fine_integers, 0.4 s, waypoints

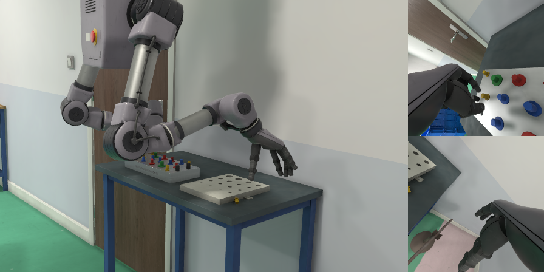R 335 -329 158, 1 -19 -98, 100 8 -1, 96, tips 15 -12 123, 26 105 124, 5 106 125, -16 106 122, -40 102 103. L 245 456 80, -22 20 -95, -38 -92 -11, 13, tips 15 -27 125, 22 -66 126, 5 -44 74, -11 -40 65, -27 -38 59. Base. Camera -417 -1373 500, 45 87 -18, 89 -46 3
33476,-32863,15827,20305,22111,-2011,9600,1503,-1206,12306,2592,10543,12443,500,10634,12532,-1610,10620,12174,-3973,10204,10317,24527,45640,8045,-29026,5564,3883,1297,1492,-2699,12497,2216,-6622,12596,500,-4370,7415,-1128,-3963,6548,-2708,-3777,5905,0,0,0

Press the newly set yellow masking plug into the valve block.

33485,-32870,15837,20301,22105,-2024,9600,1499,-1201,12307,2591,10539,12445,500,10631,12533,-1610,10615,12175,-3972,10200,10320,24138,45243,7961,-31229,796,-302,1299,1484,-2710,12496,2231,-6625,12595,500,-4372,7427,-1150,-3992,6504,-2727,-3782,5878,7,-15,0
